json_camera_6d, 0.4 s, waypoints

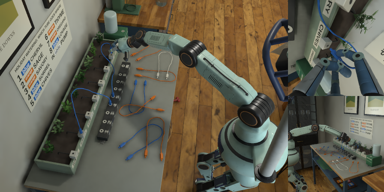R -195 -281 1645, -76 15 63, -57 -61 -54, 19, tips 0 27 103, 12 3 144, -13 4 145. Base. Camera 2072, 1 -64 -77
{"arm": {"position": [-0.195, -0.281, 1.645], "rotation": [-0.302, 0.774, -0.557, -0.572, -0.614, -0.543], "gripper": 0.019, "thumb": [0.000, 0.027, 0.103], "index": [0.012, 0.003, 0.144], "middle": [-0.013, 0.004, 0.145]}, "base": [0.000, 0.000, 0.000]}

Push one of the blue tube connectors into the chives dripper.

{"arm": {"position": [-0.196, -0.279, 1.649], "rotation": [-0.306, 0.768, -0.562, -0.573, -0.621, -0.536], "gripper": 0.005, "thumb": [0.000, 0.027, 0.102], "index": [-0.005, 0.003, 0.136], "middle": [0.004, 0.002, 0.136]}, "base": [0.000, 0.000, 0.000]}
